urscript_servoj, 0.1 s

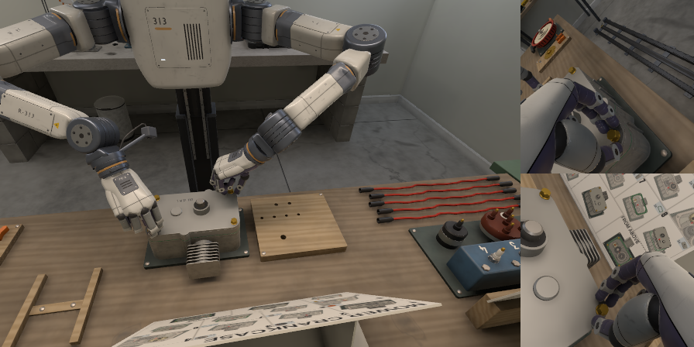R joints 81 42 -101 106 50 -44 46, 557 -85 118, 4 2 -100, 81 58 4, 16, tips 16 31 124, 24 62 126, 7 63 126, -9 40 66, -21 39 60. L joints 87 45 -108 101 122 -49 -67, 460 104 117, -1 -4 -100, 25 97 -4, 17, tips 15 -31 125, 24 -63 125, 7 -63 126, -10 -40 66, -21 -40 60. Torso joints 784. Base. Camera 991 80 604, -76 14 -63, 16 99 3
servoj([1.4197, 0.7302, -1.7653, 1.8568, 0.8767, -0.7757, 0.8010]) # right
rq_move(212) # right
set_thumb([0.016, 0.031, 0.124]) # right
set_index([0.024, 0.062, 0.126]) # right
set_middle([0.007, 0.063, 0.126]) # right
set_ring([-0.009, 0.040, 0.066]) # right
set_little([-0.021, 0.039, 0.060]) # right
servoj([1.5137, 0.7866, -1.8778, 1.7589, 2.1334, -0.8527, -1.1777]) # left
rq_move(210) # left
set_thumb([0.015, -0.031, 0.125]) # left
set_index([0.024, -0.063, 0.125]) # left
set_middle([0.007, -0.063, 0.126]) # left
set_ring([-0.010, -0.040, 0.066]) # left
set_little([-0.021, -0.040, 0.060]) # left
set_torso([0.784])
set_base([0.000, 0.000, 0.0000])

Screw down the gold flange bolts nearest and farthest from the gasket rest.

servoj([1.5076, 0.7337, -1.8730, 1.7587, 1.2846, -0.5569, 0.2562]) # right
rq_move(209) # right
set_thumb([0.015, 0.031, 0.124]) # right
set_middle([0.006, 0.062, 0.125]) # right
set_ring([-0.010, 0.040, 0.066]) # right
set_little([-0.021, 0.039, 0.059]) # right
servoj([1.5815, 0.8471, -1.9783, 1.8893, 1.9609, -0.6151, -0.8023]) # left
set_index([0.024, -0.062, 0.126]) # left
set_middle([0.007, -0.063, 0.125]) # left
set_little([-0.021, -0.039, 0.059]) # left
set_base([0.000, 0.000, 0.0002])
